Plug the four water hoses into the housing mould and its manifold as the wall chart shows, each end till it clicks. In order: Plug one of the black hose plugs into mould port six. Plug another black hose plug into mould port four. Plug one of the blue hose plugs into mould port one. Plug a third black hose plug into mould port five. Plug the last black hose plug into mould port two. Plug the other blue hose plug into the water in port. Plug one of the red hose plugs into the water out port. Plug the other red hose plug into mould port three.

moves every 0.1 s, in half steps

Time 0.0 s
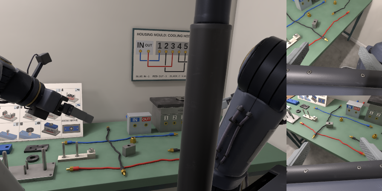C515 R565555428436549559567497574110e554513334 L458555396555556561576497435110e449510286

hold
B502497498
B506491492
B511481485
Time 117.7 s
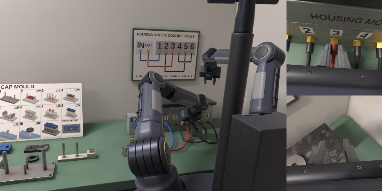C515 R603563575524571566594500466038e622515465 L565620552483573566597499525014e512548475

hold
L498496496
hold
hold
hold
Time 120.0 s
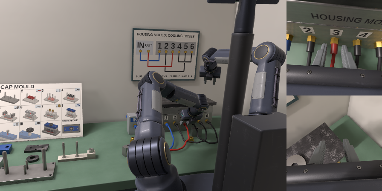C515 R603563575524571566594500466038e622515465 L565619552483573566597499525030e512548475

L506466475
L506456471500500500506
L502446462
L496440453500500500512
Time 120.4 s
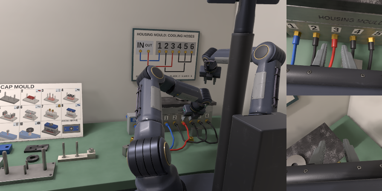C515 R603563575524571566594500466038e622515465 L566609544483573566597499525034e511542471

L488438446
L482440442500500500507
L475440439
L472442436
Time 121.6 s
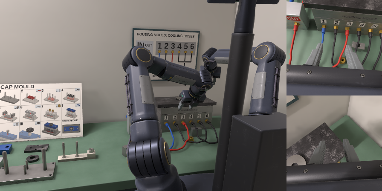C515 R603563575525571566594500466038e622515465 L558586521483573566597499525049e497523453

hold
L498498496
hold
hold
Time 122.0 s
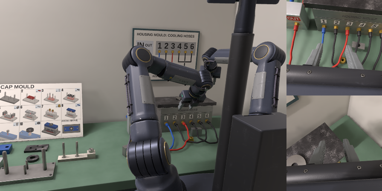C515 R603563575525571566594500466038e622515465 L558586521483573566597499525049e497523453

done
